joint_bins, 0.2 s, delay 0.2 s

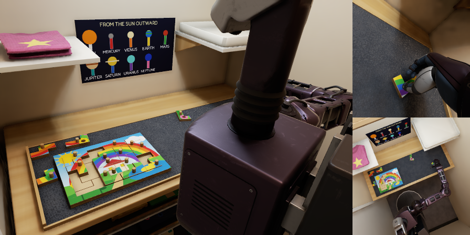R joints 105 109 -113 85 71 -47 26, 307 -644 62, 1 1 -100, 75 -66 0, 20, tips 12 23 104, 20 56 105, 5 56 105, -9 34 56, -18 33 50. Torso joints 623. Base. Camera -74 316 572, 56 -67 -49, -74 -67 7

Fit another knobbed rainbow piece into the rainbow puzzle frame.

125 127 127 124 133 132 125 64 128 128 128 128 128 128 128 128 128 128 128 128 128 128 128 128 128 128 128
